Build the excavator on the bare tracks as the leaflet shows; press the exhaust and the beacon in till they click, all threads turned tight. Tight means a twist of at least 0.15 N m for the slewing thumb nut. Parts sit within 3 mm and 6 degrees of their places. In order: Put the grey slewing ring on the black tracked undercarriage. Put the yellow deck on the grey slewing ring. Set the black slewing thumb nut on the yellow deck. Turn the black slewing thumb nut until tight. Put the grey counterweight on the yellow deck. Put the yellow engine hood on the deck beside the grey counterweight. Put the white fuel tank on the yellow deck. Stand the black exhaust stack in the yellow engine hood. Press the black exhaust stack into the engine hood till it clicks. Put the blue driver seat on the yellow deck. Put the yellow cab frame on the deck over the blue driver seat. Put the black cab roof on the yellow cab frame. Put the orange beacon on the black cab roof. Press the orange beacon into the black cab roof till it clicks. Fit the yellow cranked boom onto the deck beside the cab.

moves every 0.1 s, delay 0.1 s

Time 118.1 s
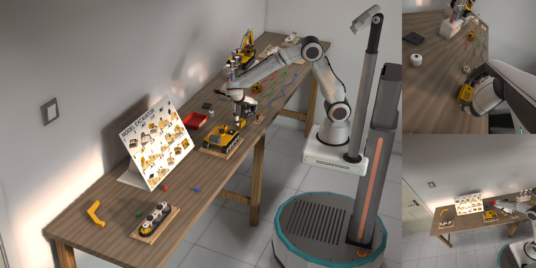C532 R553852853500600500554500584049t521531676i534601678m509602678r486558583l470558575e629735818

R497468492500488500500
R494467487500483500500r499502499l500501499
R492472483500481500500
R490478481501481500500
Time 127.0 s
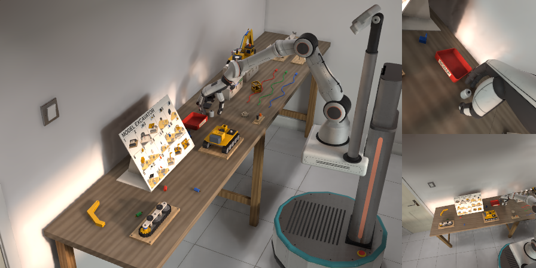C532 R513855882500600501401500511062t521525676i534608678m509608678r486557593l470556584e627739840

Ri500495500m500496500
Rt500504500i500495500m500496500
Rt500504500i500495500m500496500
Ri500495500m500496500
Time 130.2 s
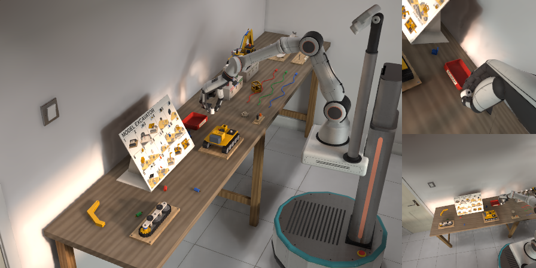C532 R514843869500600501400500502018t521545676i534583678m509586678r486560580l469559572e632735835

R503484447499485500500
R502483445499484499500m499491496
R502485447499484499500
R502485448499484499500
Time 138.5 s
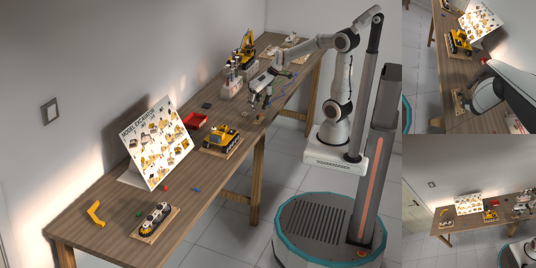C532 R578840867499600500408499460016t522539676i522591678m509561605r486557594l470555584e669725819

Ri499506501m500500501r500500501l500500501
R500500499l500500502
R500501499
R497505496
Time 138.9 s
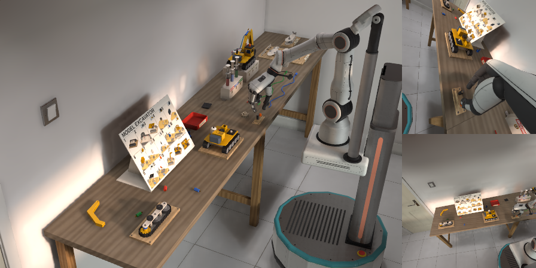C532 R578840867500600500408500460018t521538676i521594678m509562605r486557594l470555585e668725819

R494509493
R495514495
R498517498
R500517499
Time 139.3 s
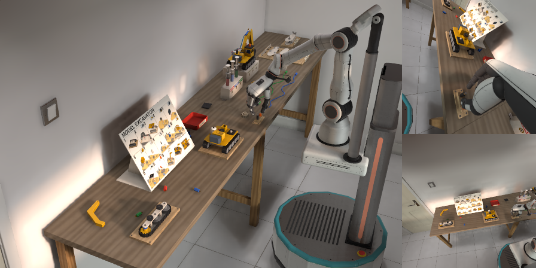C532 R576844865501600500408501460018t521538676i521594678m509562605r486557594l470555585e667725821

R501515499
R501508500
hold
hold
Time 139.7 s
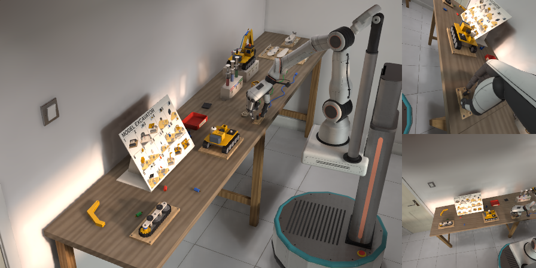C532 R576851864500600500408500460018t521538676i521594678m509562605r486557594l470555585e664725824

Rt501502500i500497500
R500499500t500505500i500495500
Ri500495500
Ri500495500
Rt500503500i500495500
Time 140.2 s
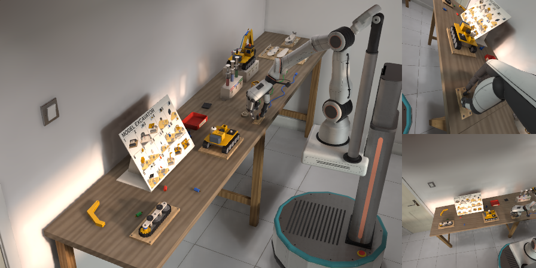C532 R576851864500600500408500460012t521542676i522590678m509561605r486557594l470555585e664725823

Rt500503500i500495500
Rt500503500i501495500
Rt500503500i501495500
Rt500503500i501495500
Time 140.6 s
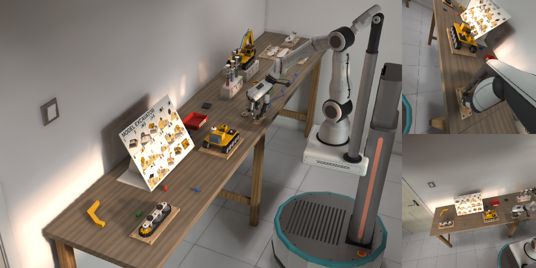C532 R576851864500600500408500460006t521545676i522584678m509561605r486557594l470555585e664725823

Rt500503500i500495500
Rt500504500i500495500
Rt500499500i500498499
Rt500506498i501492497m500500499r500500499l500500499
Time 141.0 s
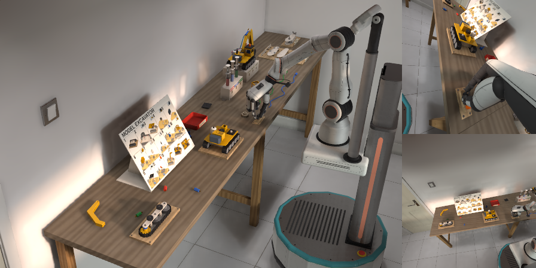C532 R576851864500600500408500460001t521548676i523580679m509561605r486557594l470555585e664725823

Rt501513496i502486494m500500496r500500496l501500496
Rt502519494i503482493m500500495
Rm500500495r500500496l501501496
Rm500500495r500500496l501501496
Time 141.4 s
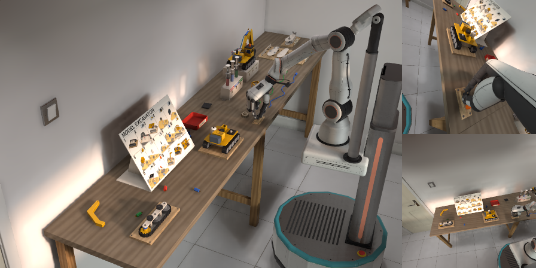C532 R576851864500600500408500460000t521549676i523578678m509562601r486557590l470555581e664725823

Rm500500496r500500496
Rm500500496r500501496l500501497
R501498500m500500496r500501496l500501497
R500489500
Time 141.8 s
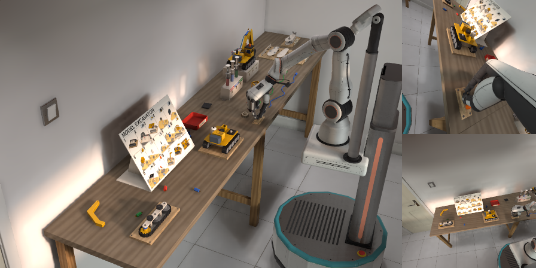C532 R576851864500600500408500460000t521550676i523578678m509562596r486557586l470557577e664725823

R498479498500501500500m500500496r499501496l500501497
R489473487500503500500
R480473476500505500500m500501497r499502498l500501498
R472477468500507500500
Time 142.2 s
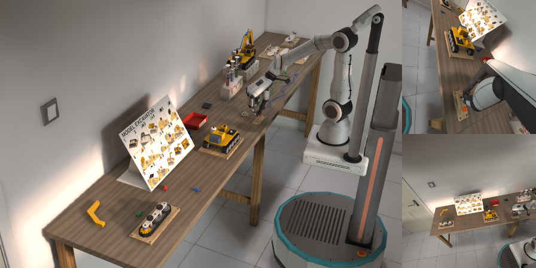C532 R574843862500600500408500462000t521550676i523578678m509562592r486558581l469558573e668725820

R468481464500509500500m500502498r500502499l500501499
R466484462500510501500
R466486461500511502500r500502499
R467487463500511502500
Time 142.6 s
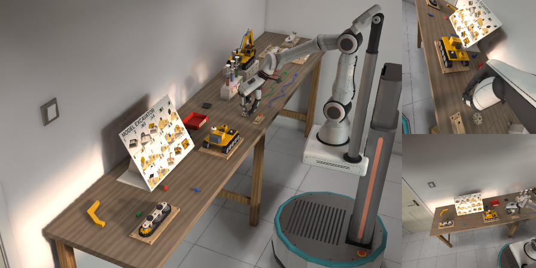C532 R560835847501600500403502474000t521550676i523578678m509564589r486560580l469559572e672725816

R468487464500511502500
R469488464499511502500
R469488464499510502500
R470488466500510501500
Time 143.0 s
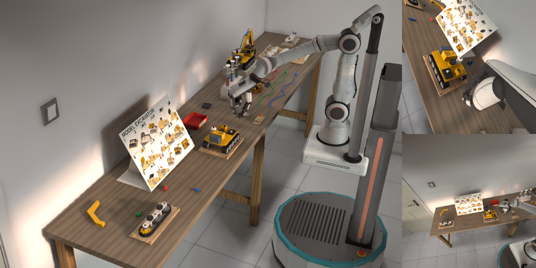C532 R546830831501600500400501491000t521550676i523578678m509565589r486561580l469559572e671725817

R469488465500510501500
R468487464499510501500
R468487462499510501500
R468490463500510501500
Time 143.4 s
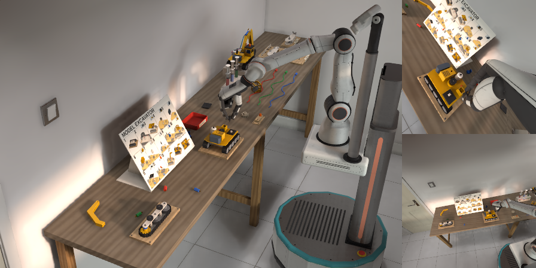C532 R534825818502600501400502504000t521550676i523578678m509565589r486561580l469559572e663725817

R468495464500509501500
R474502470499507502500
R482510479499505502500
R493513490499503501500
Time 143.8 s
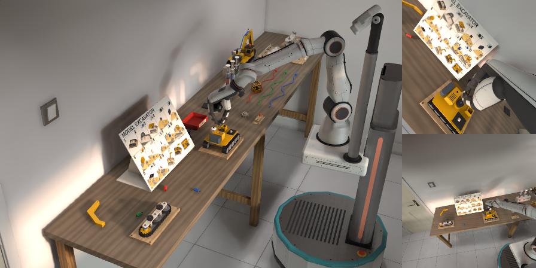C532 R519823800501600501402501519000t521550676i523578678m509565589r486561580l469559572e650727814

R498507498
R501501501
hold
hold
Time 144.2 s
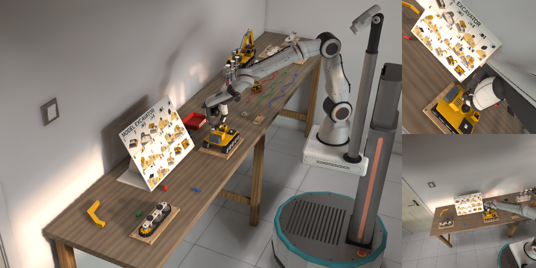C532 R516827797501600500403501522000t521550676i523578678m509565589r486561580l469559572e646728813

hold
hold
hold
R501498502
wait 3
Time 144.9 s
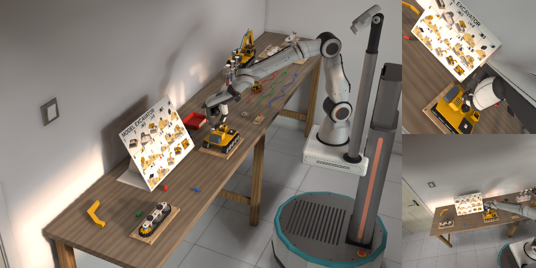C532 R516826798501600500402501522000t521550676i523578678m509565589r486561580l469559572e647728813

R500500502500500497500
R499502503499500494500
R500505503
R501507502499500498500
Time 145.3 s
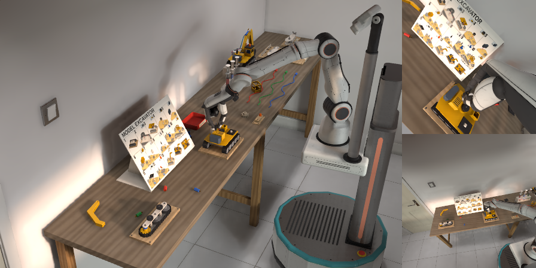C532 R516827798506600499403506522000t521550676i523578678m509565589r486561580l469559572e644729813

R502508501
R501508500
R501504500
hold
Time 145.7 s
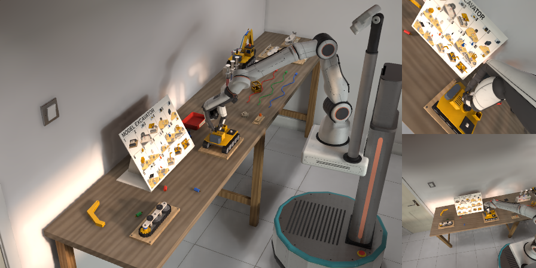C532 R516831798507600498403507522000t521550676i523578678m509565589r486561580l469559572e642730813

hold
Rt501513496i502487495
Rt501504499i501496499
Rt500499500i500501500
Rt500499500i500501500
Rt500498500i500501500
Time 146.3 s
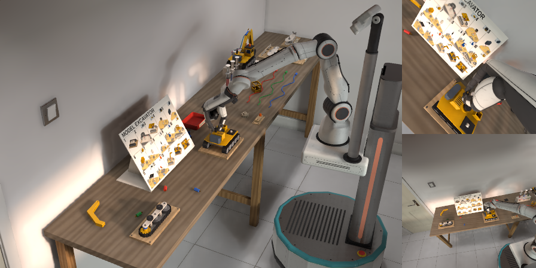C532 R516831798507600498403507522001t521549676i523579678m509565589r486561580l469559572e642730813

Rt500498500i499502500
Rt500494500i499507500m500499502r500499502l500499502
Rt500489500i498515499m500501505r500500505
Rt500484501i499518500m500499507r500498505l501497507
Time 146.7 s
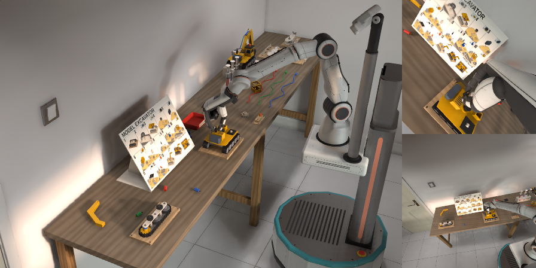C532 R516831798507600499403507522006t521545676i522582678m509564590r486561580l469559573e642730813

Rt500484500i499518500m499498511r500495506l501499504
Rt500490500r500497506l501498507
Rt500497500m500500503r500498505l501499506
Rm500500503
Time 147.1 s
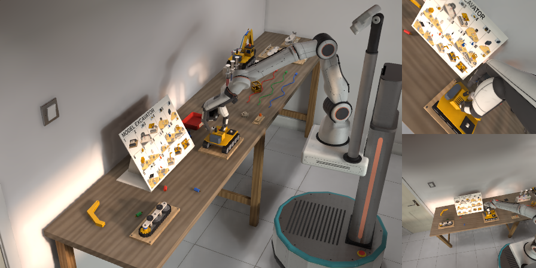C532 R516831798507600499403507522034t521528676i521604678m509562601r486556588l469557579e642730813

Rm500500503r500500503
Rl500500501
Rm500500502r500501502
R501497501r500501502
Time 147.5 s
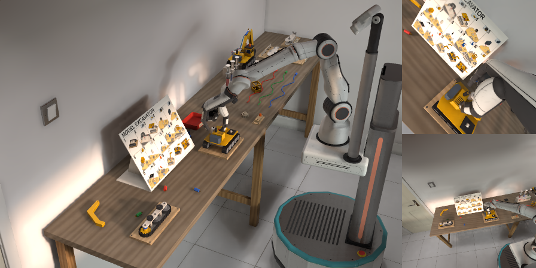C532 R516831798507600499403507522034t521528677i521605678m509562604r486556592l470556584e642730813

R501492501500500501500
R502486501
R502482501501500502500
R503480500501500502500
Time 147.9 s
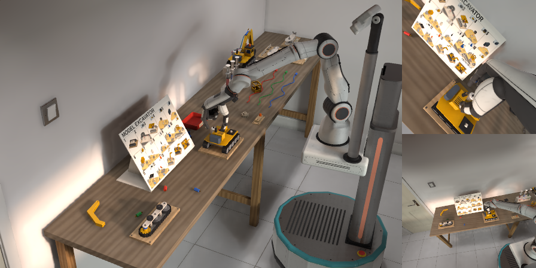C532 R516828798506600499403506522034t521528677i521605678m509562605r486557594l469556584e644729813

R508484498500500502500
R513489497500500502500
R518495496500500502500
R519498496500500502500
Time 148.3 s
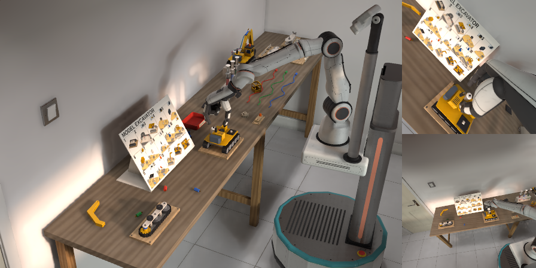C532 R518822798503600499403503522034t521528677i521606678m509562605r486557594l469556584e649728813

R518500496500500502500
R517500496
R511500498
hold
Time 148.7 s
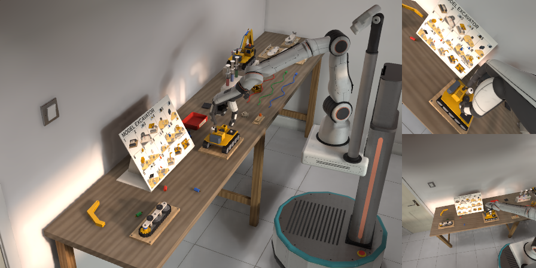C532 R526822795500600500403500522034t521528677i521606678m509562605r486557594l469556584e657726814

hold
hold
hold
R500501502
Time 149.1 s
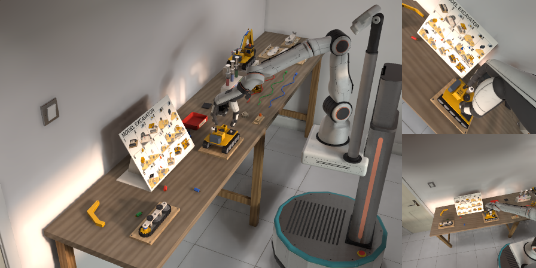C532 R527822795500600500402500522034t521528677i521606678m509562605r486557594l469556584e658726814

R499503502501500500500
R500505502
R501507501
R501508501
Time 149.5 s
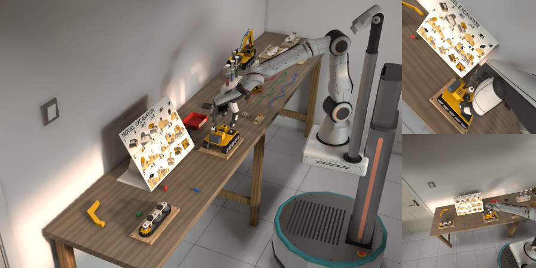C532 R527823796500600501402500522034t521528677i521605678m509562605r486557594l469556584e657726814

R502510501
R503513501
R503515501i500501501
R503515501
